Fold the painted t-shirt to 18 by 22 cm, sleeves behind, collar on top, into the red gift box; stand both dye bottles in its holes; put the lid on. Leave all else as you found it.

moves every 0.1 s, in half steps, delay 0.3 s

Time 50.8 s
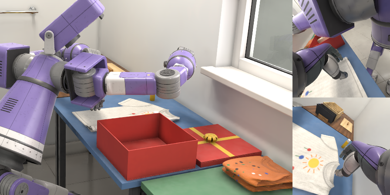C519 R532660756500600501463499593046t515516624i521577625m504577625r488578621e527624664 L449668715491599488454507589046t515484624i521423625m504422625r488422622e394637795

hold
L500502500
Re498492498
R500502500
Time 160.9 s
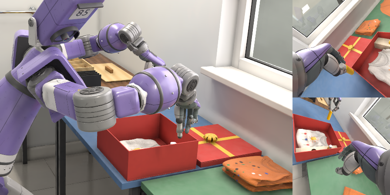C519 R535637578500600500532499595032t515523624i524570625m507571625r490540566e473598508 L515633686500600500400500495014t516470625i525443626m507440625r490457556e442611737

R500500476500494502500
hold
hold
hold
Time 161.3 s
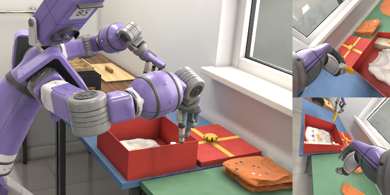C519 R535637569500600500524500597032t515523624i524570625m507571625r490540566e471599507 L515633686500600500400500495014t516470625i525443626m507440625r490457556e442611737

L500500490
L500500478500498500500
L502500470
L502500464500496500500
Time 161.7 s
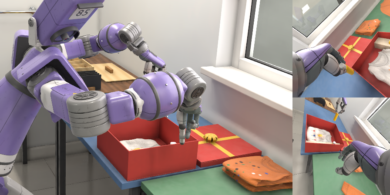C519 R535637569500600500524500597032t515523624i524570625m507571625r490540566e471599507 L515633686500600500400500495014t516470625i525443626m507440625r490457556e442611737

L502500458500496500500
L502498452500496500500
L500500448500494500500
L500500444500494500500
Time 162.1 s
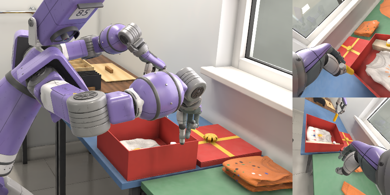C519 R535637569500600500524500597032t515523624i524570625m507571625r490540566e471599507 L515633679500600500400500493014t516470625i525443626m507440625r490457556e448610733

L500500440500494500500
L500500436500494500500
L500500432500494500500e548490456
L498502432500494500500e546482452
